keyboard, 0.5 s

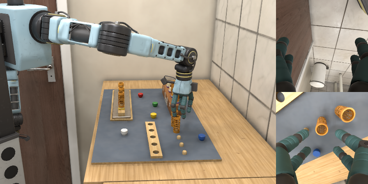R 171 461 1062, 0 100 0, 45 0 89, 45, tips 19 -30 131, 19 31 131, -19 30 131, -19 -30 131. L -712 877 1454, -29 95 11, 7 14 -99, 112, tips 19 66 131, 19 -66 131, -19 -66 131, -19 66 131. Base. Camera 1463, 0 34 94, 100 0 0

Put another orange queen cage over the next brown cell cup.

R> f2 x6 thumb 0 6 0 index 0 -6 0 middle 0 -6 0 ring 0 6 0
